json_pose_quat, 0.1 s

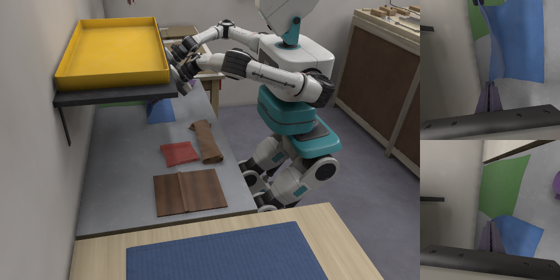R 604 -308 102, 78 9 -62, -62 1 -79, 2. L 608 -90 105, 78 -1 -62, -62 1 -78, 2. Base. Camera 657 1172 756, -19 -80 -56, -97 22 1
{"right": {"position": [0.604, -0.308, 0.102], "rotation": [0.339, -0.645, 0.626, -0.278], "gripper": 0.002}, "left": {"position": [0.608, -0.090, 0.105], "rotation": [0.305, -0.632, 0.640, -0.312], "gripper": 0.002}, "base": [0.000, 0.000, 0.000]}

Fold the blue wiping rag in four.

{"right": {"position": [0.588, -0.311, 0.094], "rotation": [0.325, -0.651, 0.633, -0.263], "gripper": 0.005}, "left": {"position": [0.593, -0.093, 0.096], "rotation": [0.291, -0.639, 0.647, -0.297], "gripper": 0.000}}
